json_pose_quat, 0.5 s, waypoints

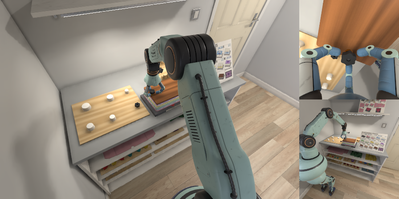R 589 -121 971, 2 0 -100, -100 3 -2, 42, tips 0 -30 133, 25 15 132, -25 14 132. Base. Head -27 46. Camera 41 174 1561, 62 -31 -72, -45 -89 0
{"arm": {"position": [0.589, -0.121, 0.971], "rotation": [0.004, -0.695, 0.719, -0.006], "gripper": 0.042, "thumb": [0.000, -0.030, 0.133], "index": [0.025, 0.015, 0.132], "middle": [-0.025, 0.014, 0.132]}, "base": [0.000, 0.000, 0.000], "head": [-0.469, 0.806]}

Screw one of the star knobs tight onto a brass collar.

{"arm": {"rotation": [0.001, -0.895, 0.446, -0.006], "gripper": 0.043, "thumb": [0.000, -0.029, 0.133], "index": [0.026, 0.015, 0.132], "middle": [-0.026, 0.014, 0.132]}, "head": [-0.469, 0.808]}
